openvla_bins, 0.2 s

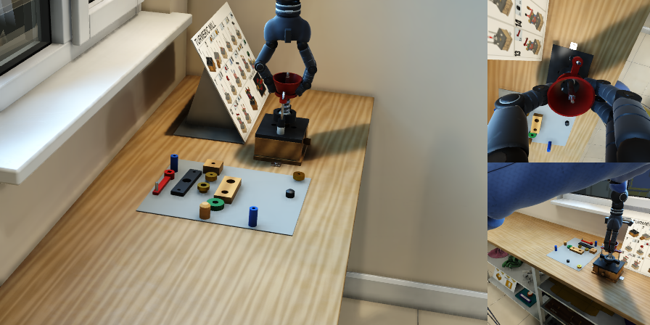R 103 -190 1926, -1 91 42, 100 2 -1, 44, tips 0 -33 176, 15 34 177, -15 33 178. Base. Camera 814, 6 -90 -42

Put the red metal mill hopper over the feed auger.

129 128 128 128 128 128 49 128 128 128 128 128 128 128 128 128 128 128 128
